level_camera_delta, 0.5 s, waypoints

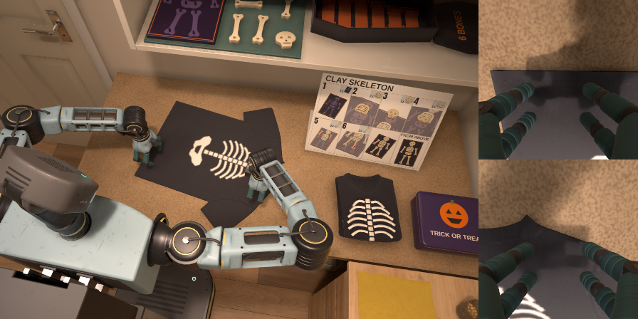R 68 1125 485, 0 100 0, -34 0 -94, 50, tips 19 -33 131, 19 33 131, -19 33 131, -19 -33 131. L -326 1126 628, 0 100 0, 34 0 94, 50, tips 19 33 131, 19 -33 131, -19 -33 131, -19 33 131. Base. Camera 1164, 0 88 47, 100 0 0

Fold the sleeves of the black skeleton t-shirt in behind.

R489523505500500501501t500500500i500500500m500500500r500500500 L498523499499500500501t500500500i500499500m500499500r500500500
